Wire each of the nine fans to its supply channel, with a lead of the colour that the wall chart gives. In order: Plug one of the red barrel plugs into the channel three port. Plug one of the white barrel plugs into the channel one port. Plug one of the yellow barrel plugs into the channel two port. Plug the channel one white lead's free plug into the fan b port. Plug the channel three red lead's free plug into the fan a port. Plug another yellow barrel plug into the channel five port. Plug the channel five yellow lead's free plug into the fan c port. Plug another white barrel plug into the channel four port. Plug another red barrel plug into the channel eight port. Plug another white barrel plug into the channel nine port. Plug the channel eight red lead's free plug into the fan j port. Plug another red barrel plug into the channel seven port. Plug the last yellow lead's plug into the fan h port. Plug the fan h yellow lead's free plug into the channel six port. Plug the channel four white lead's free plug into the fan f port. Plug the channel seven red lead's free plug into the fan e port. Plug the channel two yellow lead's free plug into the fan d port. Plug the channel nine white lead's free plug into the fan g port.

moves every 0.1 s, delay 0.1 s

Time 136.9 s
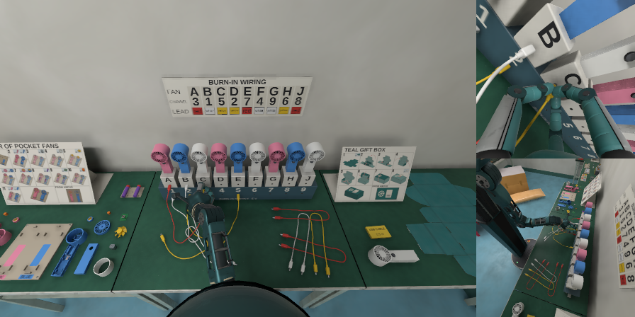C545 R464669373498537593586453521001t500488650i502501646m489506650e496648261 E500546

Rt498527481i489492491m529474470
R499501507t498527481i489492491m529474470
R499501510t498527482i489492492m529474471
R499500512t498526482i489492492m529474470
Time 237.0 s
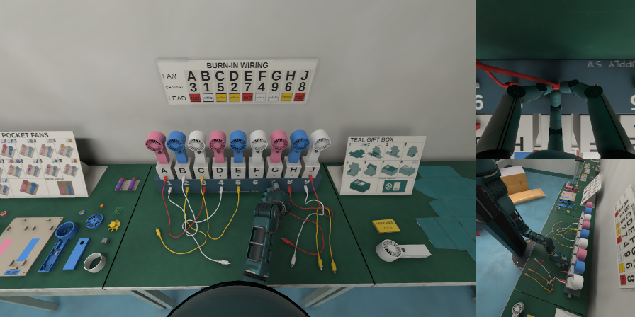C545 R539673375500545590413455522005t500486650i513508651m498501644e506647264 E500546

Rt500497500i502501500m496502501
Rt500497500i502501500
Ri502501500
R500498496t500498501m494503503
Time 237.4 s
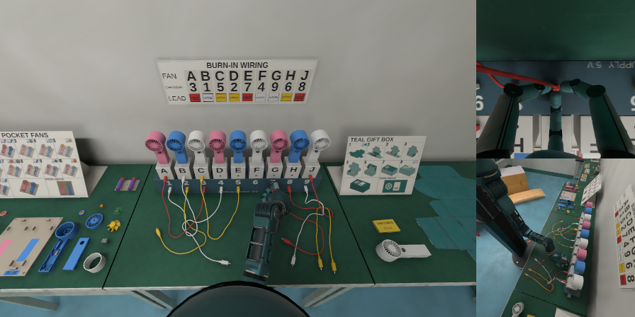C545 R539673375500545589413455522011t500483650i515509651m495503645e506647264 E500546

R500495492t500497501i503501501m490506505
R500489488t500496501m489506505
R501484484499499500500t500497502i503502502m492505504
R504488480490497498500t500498501m495503502
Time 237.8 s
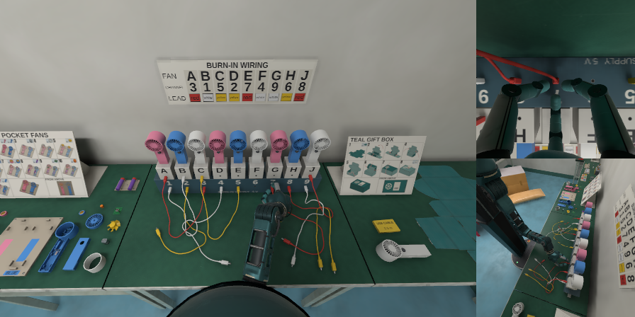C545 R539670371500545589413455522023t500479651i518510651m485509650e506648261 E500546

R507494478480494497500m497502502
R510497477474492496500t500499500m498501501
R513500476471491496500
R515501475470490497500
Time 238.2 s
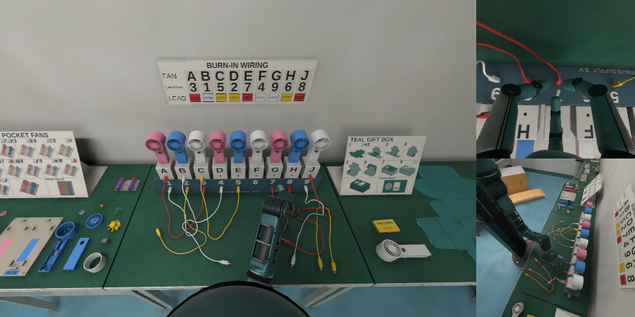C545 R542668360495569572409466526028t500477652i519511653m481511652e508647264 E500546

R517502474470489497500
R518503473470488498500
R520504472470487499500
R521504471471486500500
